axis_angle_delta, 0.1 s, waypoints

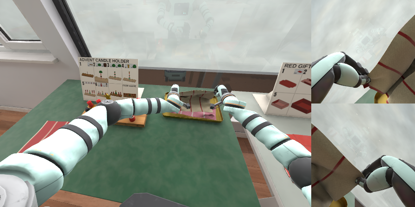R 757 -176 113, 62 9 -78, 77 11 62, 0, tips 17 40 102, 16 47 105, 3 42 103. L 717 65 109, 61 9 -79, -78 -11 -62, 0, tips 13 -38 104, 19 -43 106, 4 -40 104. Base. Head 15 38. Camera 156 22 588, 66 21 -72, 26 -97 -4

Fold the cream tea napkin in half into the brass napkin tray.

right position: -0.6 -0.1 -0.3; rotation: 0.32 -0.77 0.56 0.3; thumb: -0.2 1.7 -0.9; index: 0.0 -1.8 -0.8; middle: 0.0 -0.4 -0.2
left position: -0.5 -0.1 -0.3; rotation: 0.04 -1.00 0.04 2.3; gripper: 0.1; thumb: 0.4 -2.6 -1.4; index: -0.4 2.0 -1.1; middle: 0.0 0.7 -0.4
base: 0.0 0.0 0.0
head: 0.1 0.0
